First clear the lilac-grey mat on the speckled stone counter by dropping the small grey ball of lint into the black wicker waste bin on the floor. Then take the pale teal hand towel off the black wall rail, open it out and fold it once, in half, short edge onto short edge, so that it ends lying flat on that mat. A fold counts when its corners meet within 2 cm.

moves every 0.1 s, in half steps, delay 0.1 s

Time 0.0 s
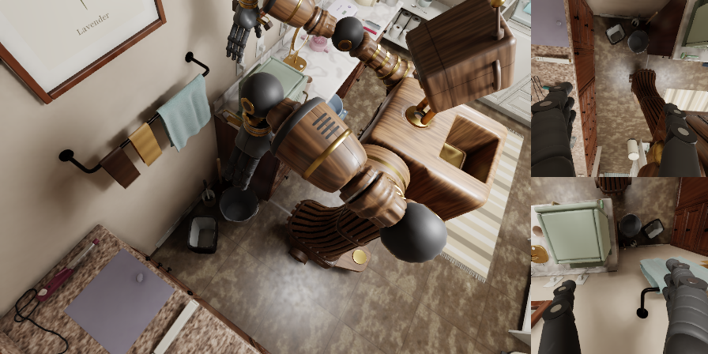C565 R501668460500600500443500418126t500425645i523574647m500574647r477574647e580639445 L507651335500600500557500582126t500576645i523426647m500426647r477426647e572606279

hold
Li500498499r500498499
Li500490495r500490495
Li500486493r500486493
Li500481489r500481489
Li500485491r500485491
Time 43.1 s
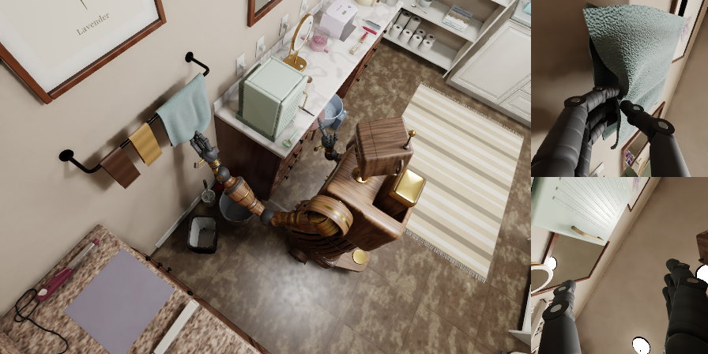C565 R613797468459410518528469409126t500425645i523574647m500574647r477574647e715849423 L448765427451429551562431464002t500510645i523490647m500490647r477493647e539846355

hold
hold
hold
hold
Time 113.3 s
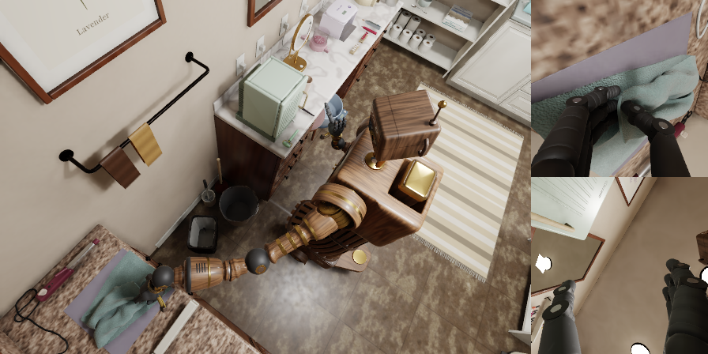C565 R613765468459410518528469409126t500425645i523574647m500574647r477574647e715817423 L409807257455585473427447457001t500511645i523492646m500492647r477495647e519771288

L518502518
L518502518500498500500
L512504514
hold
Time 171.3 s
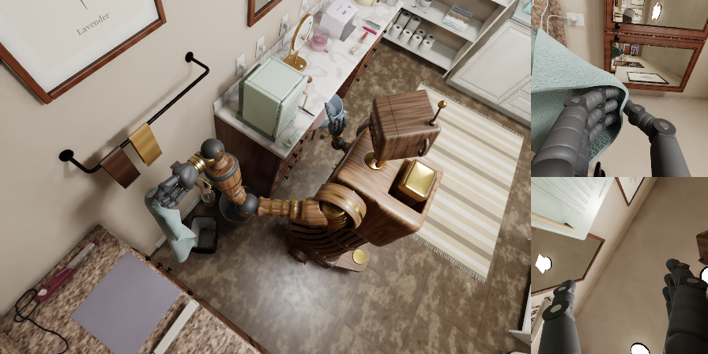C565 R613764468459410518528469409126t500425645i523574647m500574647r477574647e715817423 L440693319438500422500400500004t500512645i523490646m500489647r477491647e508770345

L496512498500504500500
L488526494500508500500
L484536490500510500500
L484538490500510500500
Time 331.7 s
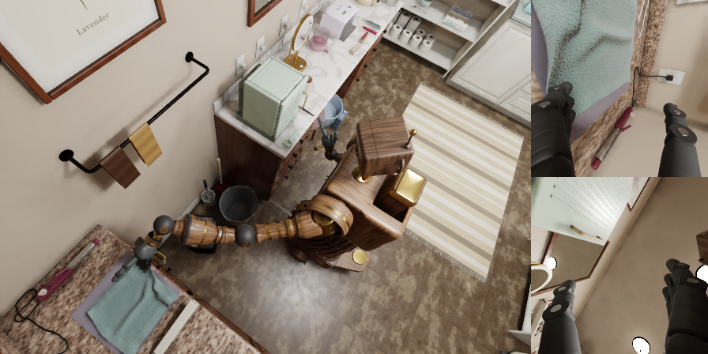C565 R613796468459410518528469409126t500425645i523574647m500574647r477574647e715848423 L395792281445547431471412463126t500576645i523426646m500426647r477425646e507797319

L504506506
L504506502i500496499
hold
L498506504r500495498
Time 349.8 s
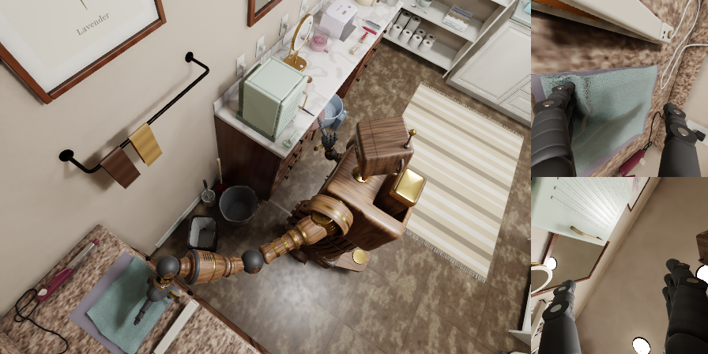C565 R613796468459410518528469409126t500425645i523574647m500574647r477574647e715848423 L420796251466579449457439434126t500576645i523429648m500429647r477427647e515791291

L500502502i500494498m500495498r500497499
L498502504m500495498
Li500494497r500497498
Lm500495498
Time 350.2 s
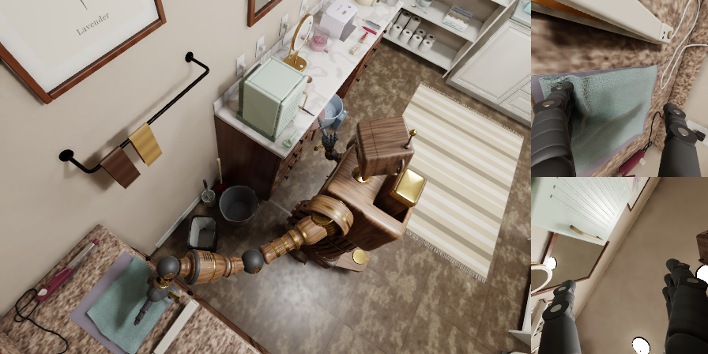C565 R613796468459410518528469409126t500425645i523574647m500574647r477574647e715848423 L420796251466579449457439434126t500576645i523427647m500427647r477426647e515791291

hold
Lr500498499
L502502504i500495498
L504502508m500495499r500498500
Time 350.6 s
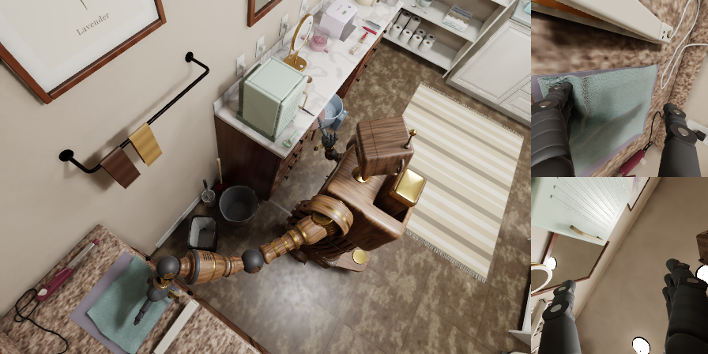C565 R613796469459410518528469409126t500425645i523574647m500574647r477574647e715848423 L420796251466579449456439434126t500576645i523426646m500426646r477426646e515791291

L508502510
L510502510
R498500500 L508502510
R498500500 L508504508m500496498
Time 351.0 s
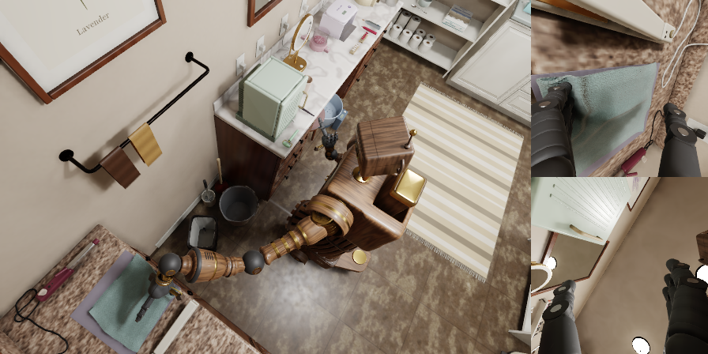C565 R613796468459410518528469409126t500425645i523574647m500574647r477574647e715848422 L421796253466579449457438434126t500576645i523425646m500426647r477426647e516792290

L510502508
L510502510r500498499
L506502508i500497499
Lm500496497
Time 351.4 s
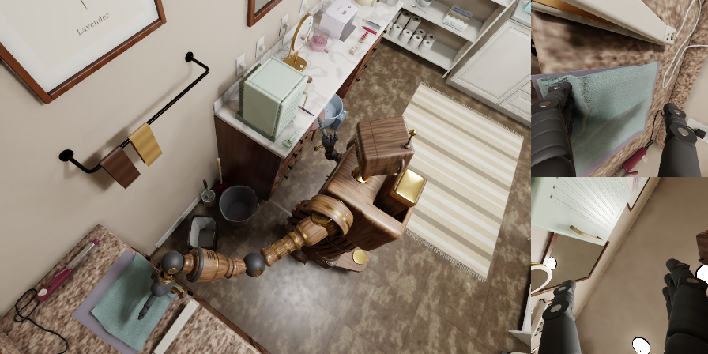C565 R613796468459410518528469409126t500425645i523574647m500574647r477574647e715848422 L423796255466579449457438434126t500576645i523425646m500426647r477426647e517793288

L502502504
L500502504
Lm500495498
hold
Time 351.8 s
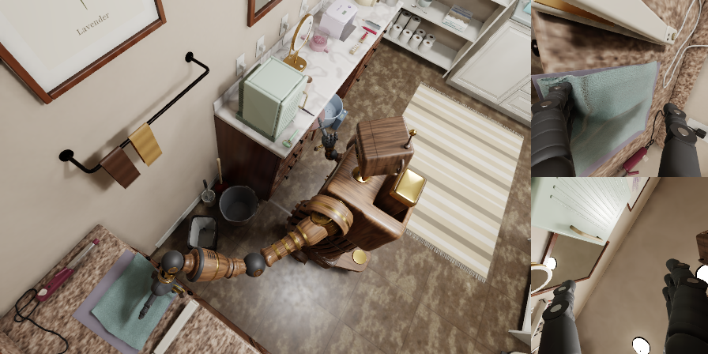C565 R613796468459410518528469409126t500425645i523574647m500574647r477574647e715848423 L423796255466579449457439434126t500576645i523426646m500426646r477426647e517794288

hold
L500498502m500496499
L500496502
L500496502i500498499
L502496504r500500501
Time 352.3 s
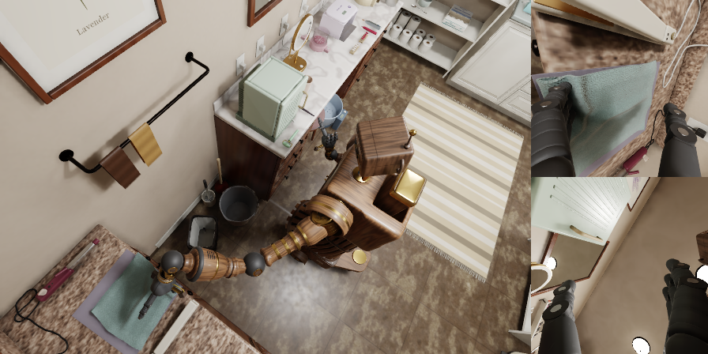C565 R613796468459410518528469409126t500425645i523574647m500574647r477574647e715848423 L423796255466579449456439434126t500576645i523425646m500423646r477425646e517793289

L504498506m500499500r500501500
L506498508m500501500
L508498510r500501500
L508500510m500501500
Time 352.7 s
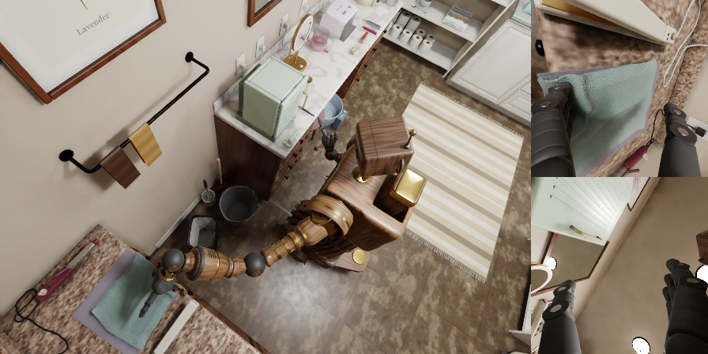C565 R613796468459410518528469409126t500425645i523574647m500574647r477574647e715848423 L424795257466579449456439434126t500576645i523426646m500424646r477426646e517794288

L508500510i500498499
L510498504m500499500
L504498502
L496500506i500496499
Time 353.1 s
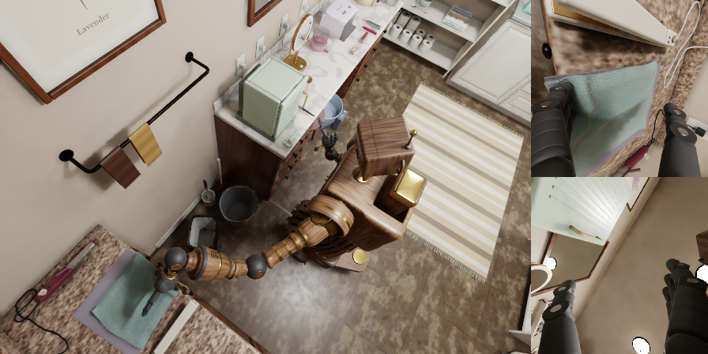C565 R614796468459410518528469409126t500425645i523574647m500574647r477574647e715848423 L426795258466579449457439434126t500576645i523427647m500425646r477426646e519795286

Lm500501500
hold
L500500500500500500500
L500500500i500495498
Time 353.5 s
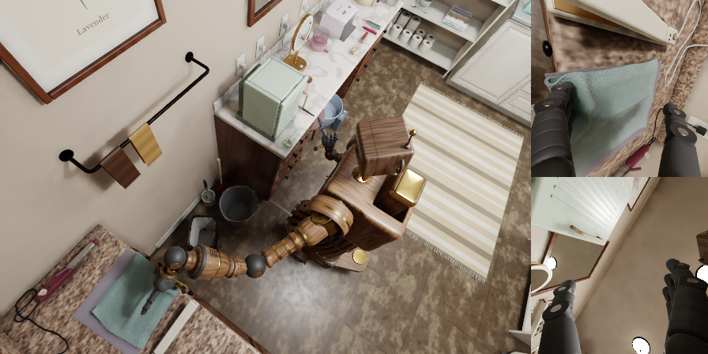C565 R613796468459410518528469409126t500425645i523574647m500574647r477574647e715848423 L425795259466579449456439434126t500576645i523427647m500426646r477426646e518795287

L502492498498500502500
L502474498494500504500i500495497
L498458506490504508500
L492450518488506512500i500499499
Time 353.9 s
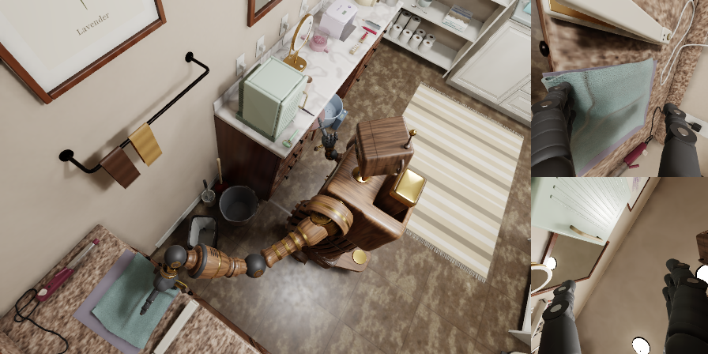C565 R613796468459410518528469409126t500425645i523574647m500574647r477574647e715848423 L425792259464577447457436437126t500576645i523424646m500426646r477426646e518794287

L485450528484510514500i500502501
L479454536482512514500
L477460542480514516500i500502501
L473466546480514516500
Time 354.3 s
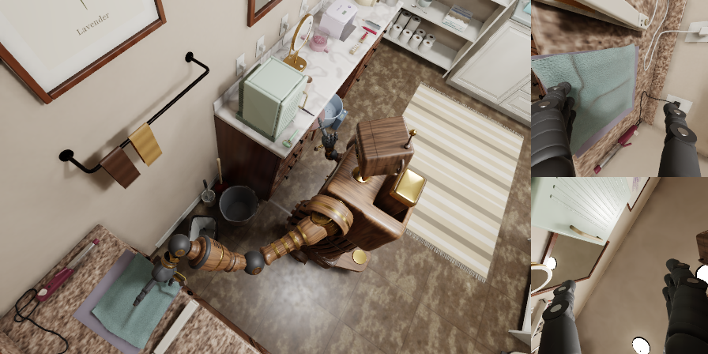C565 R613796468459410518528469409126t500425645i523574647m500574647r477574647e715848423 L421781265452566442459425448126t500576645i523425646m500426646r477426646e516795290

L471474547482514516500
L469476547484514516500
L469480547484516516500
L469482549484516518500
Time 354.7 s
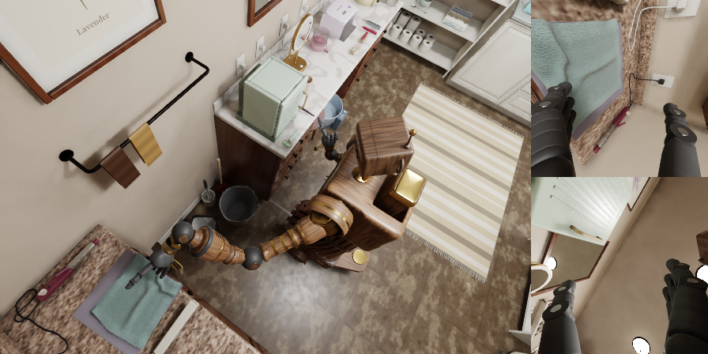C565 R613796468459410518528469409126t500425645i523574647m500574647r477574647e715848423 L415775275439551439464414464126t500576645i523425646m500426646r477426646e515799295

L467486547486516516500
L465488549488516516500
L465490543490514514500
L471494537490512512500
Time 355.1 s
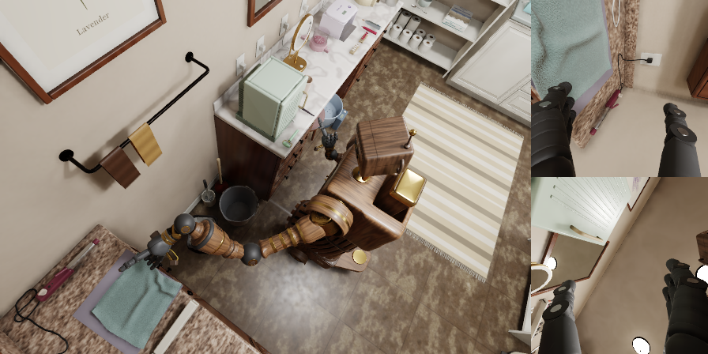C565 R613796468459410518528469409126t500425645i523574647m500574647r477574647e715848423 L407772286427537443471407477126t500576645i523425646m500426646r477426646e514804300

L480496526494508508500
L492498512498504504500
hold
L502498498
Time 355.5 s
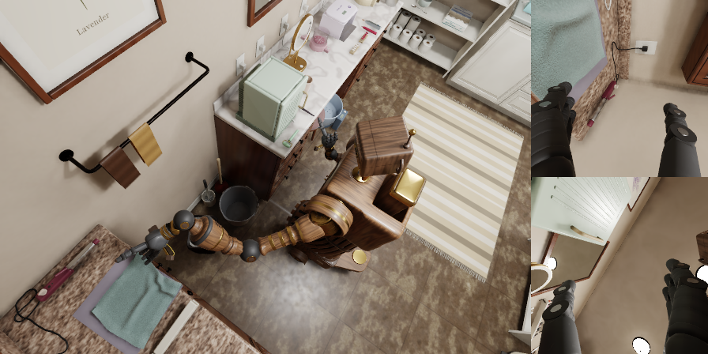C565 R613796469459410518528469409126t500425645i523574647m500574647r477574647e715848423 L403771291423532445474405482126t500576645i523425646m500426646r477426646e513806304

hold
L498500490
L492504474498500500500
L489506456
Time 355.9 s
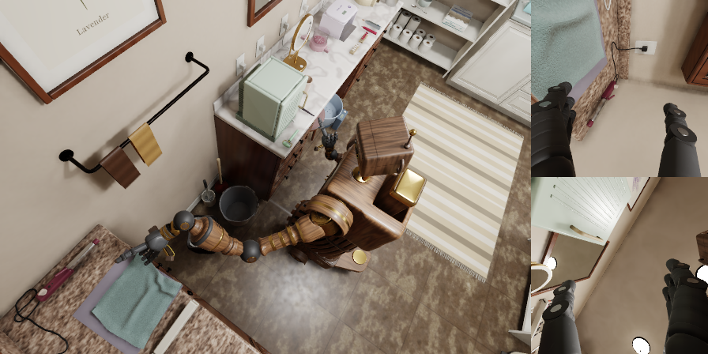C565 R613796468459410518528469409126t500425645i523574647m500574647r477574647e715848422 L403771290423531445474405482126t500576645i523425646m500426646r477426646e513805303

L487508446498500502500
L485510442
L483512440500502502500
L483510440500502502500
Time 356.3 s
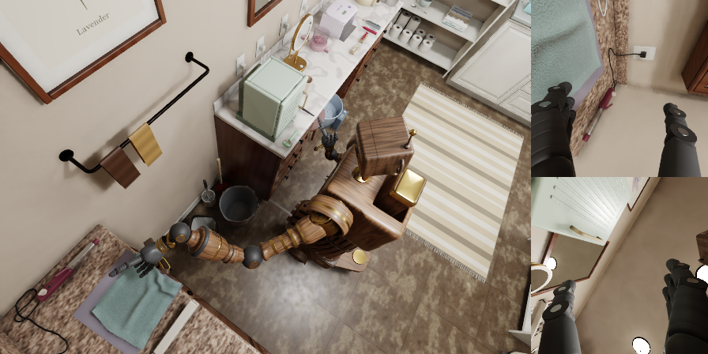C565 R613796468459410518528469409126t500425645i523574647m500574647r477574647e715848423 L400773277422530445475405483126t500576645i523425646m500426646r477426646e515803297

L485510440498502502500
L483512442498502502500
L483514440498502502500
L483516440
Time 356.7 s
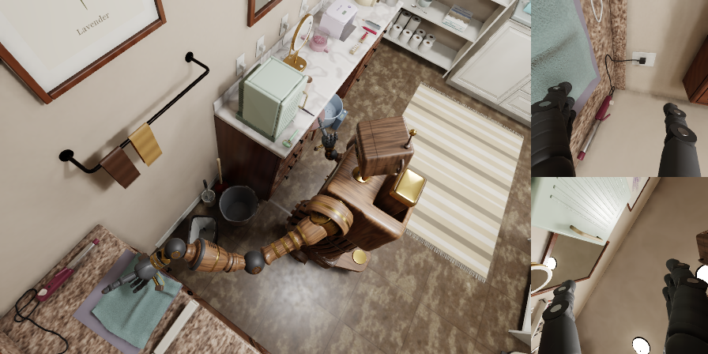C565 R613796468459410518528469409126t500425645i523574647m500574647r477574647e715848423 L396776264421528446477404484126t500576645i523425646m500426646r477426646e517800291

L483516440500502502500
L483516442500502504500
L483518442498502504500
L483520444
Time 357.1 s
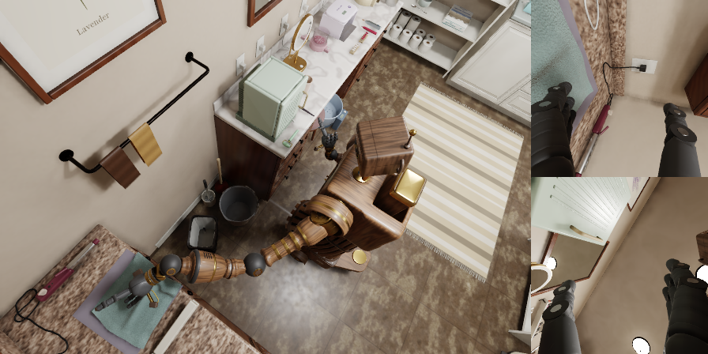C565 R613796468459410518528469409126t500425645i523574647m500574647r477574647e715848423 L392780251420526447478403485126t500576645i523425646m500426646r477426646e518797289

L485524446498500502500
L487526454
L489528466
L492526480
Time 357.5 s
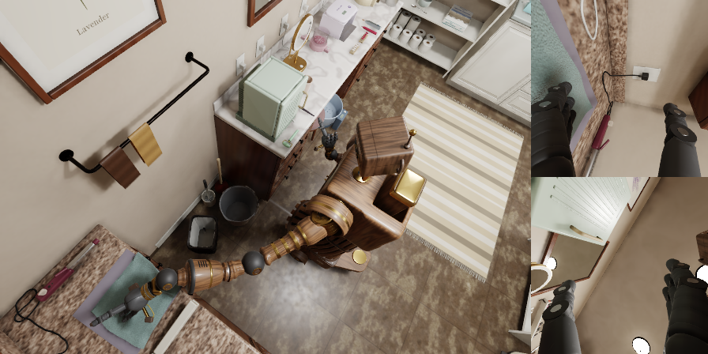C565 R613796468459410518528469409126t500425645i523574647m500574647r477574647e715848423 L388785240419525447479403486126t500576645i523425646m500426646r477426646e516794290

L498522492
L502516498
L502512500
L500510500
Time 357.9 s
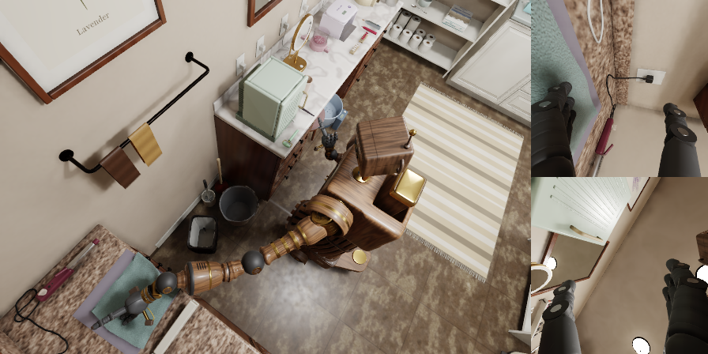C565 R613796468459410518528469409126t500425645i523574647m500574647r477574647e715848423 L388790238419525446479403486126t500576645i523425646m500426646r477426646e516794290

L500508500
L498506502500502500500i500501500
L494504504
L490502504500502500500m500499500
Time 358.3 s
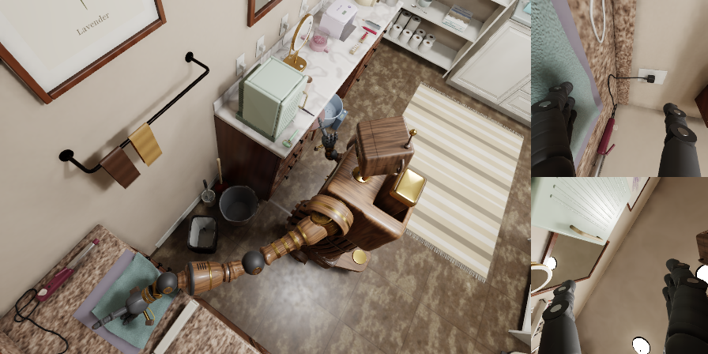C565 R613796468459410518528469409126t500425645i523574647m500574647r477574647e715848423 L388791238419525447479403487126t500576645i523427647m500427647r477427647e516795290

L488502506i500499500
L488502506500502502500
L490502502502504502500
R500498498 L492502500i500499500r500499500
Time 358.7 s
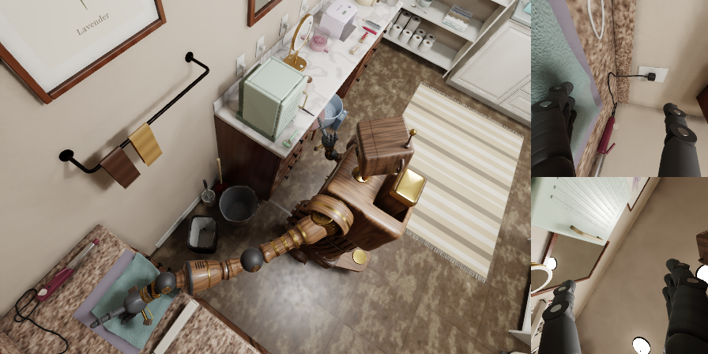C565 R613796468459410518528469409126t500425645i523574647m500574647r477574647e715848423 L386791239418525448479403487126t500576645i523426647m500426647r477426647e515793293

L492504504i500499500m500499500
R498500502
Lr500498499
L498502502r500498499
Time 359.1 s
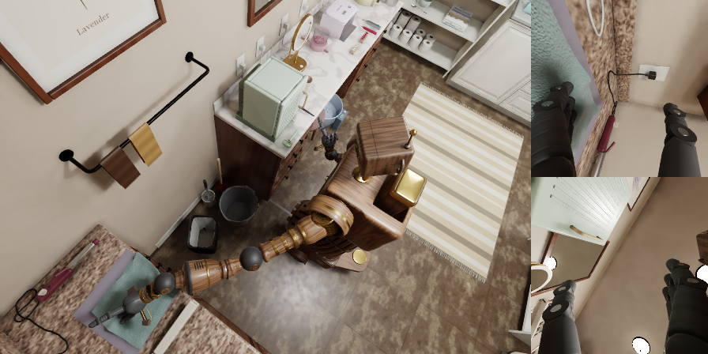C565 R613796468459410518528469409126t500425645i523574647m500574647r477574647e715848423 L385791239418525449479403487126t500576645i523427647m500426647r477427647e514792294

L500494502i500498499
L504478500500498502500r500498499
L514464494500494500500m500498499
L530456485502488498500i500500499m500500499r500500499
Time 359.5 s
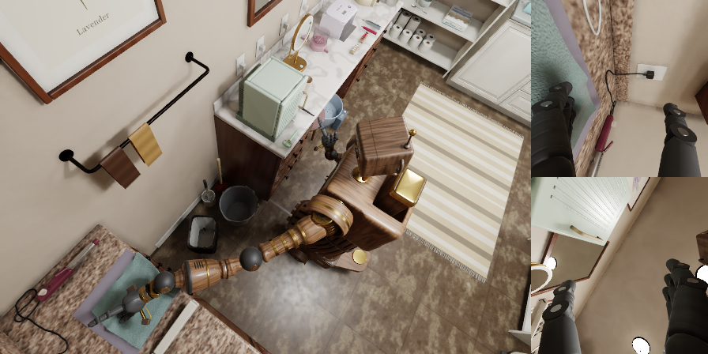C565 R613796468459410518528469409126t500425645i523574647m500574647r477574647e715848423 L385788240418524448479403487126t500576645i523425646m500426647r477425646e514792294

L540458477504486496500i500501500r500501500
L546466475506484492500m500501500
L550472475506482492500
L552478477506482492500
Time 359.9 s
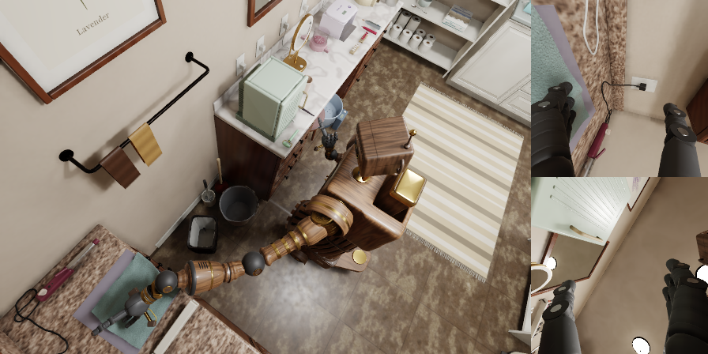C565 R613796468459410518528469409126t500425645i523574647m500574647r477574647e715848423 L394780235425530440477405481126t500576645i523426646m500426646r477426646e516792289

L554482475508482492500
L554488475508482490500
L550490477506484492500
L542494483506488494500
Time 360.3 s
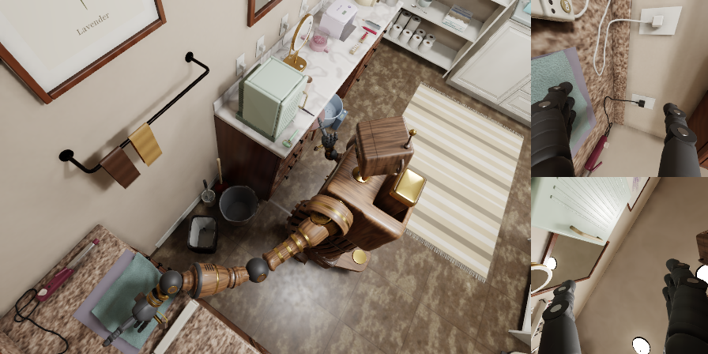C565 R613796468459410518528469409126t500425645i523574647m500574647r477574647e715848423 L406777230436537433474407473126t500576645i523426646m500426646r477426646e520791283

R502498500 L532494487506492496500
hold
L502500498500498498500
hold
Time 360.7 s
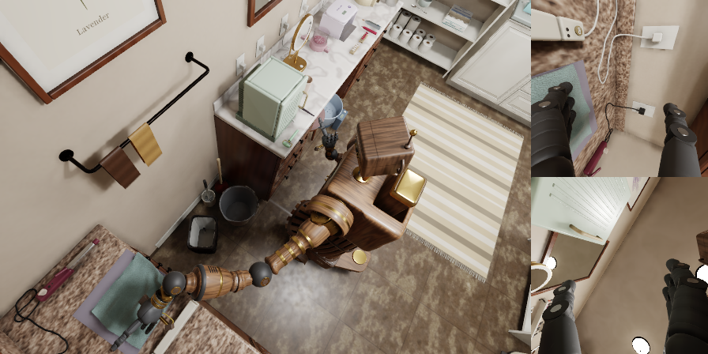C565 R614796468459410518528469409126t500425645i523574647m500574647r477574647e716848423 L411776228440541431473409469126t500576645i523426646m500426646r477426646e523790278

L502500498
hold
hold
R500500500 L504498516502498500500
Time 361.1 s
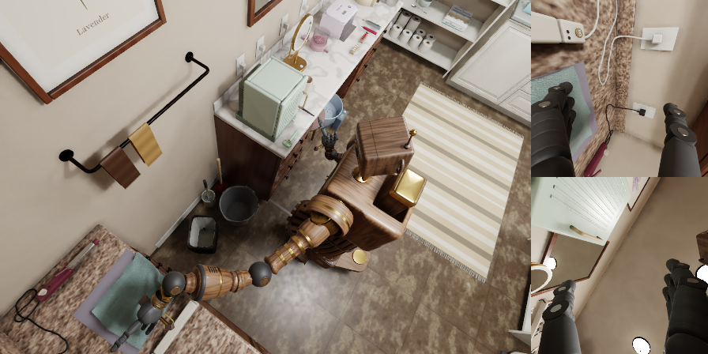C565 R613796468459410518528469409126t500425645i523574647m500574647r477574647e715848423 L412776227441541431473409469126t500576645i523426646m500426646r477426646e523790279

L509498534502496498500
R502500500 L513496548502496498500
L517494556502496498500
L521496558502496496500
